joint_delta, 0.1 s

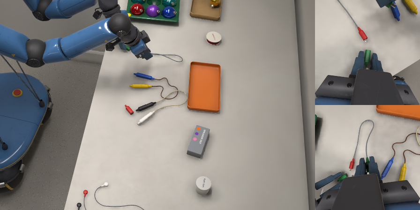R joints -16 49 73 13 -94 -13, 729 22 69, 38 35 -86, 56 -82 -9, 12. L joints -7 25 107 14 -100 -19, 630 93 19, 48 -30 -83, -53 -85 0, 21. Torso joints 467. Camera 949 -1210 1398, -8 60 -79, 97 22 7

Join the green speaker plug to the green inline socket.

R510502492526510573488 L500500500500500500479
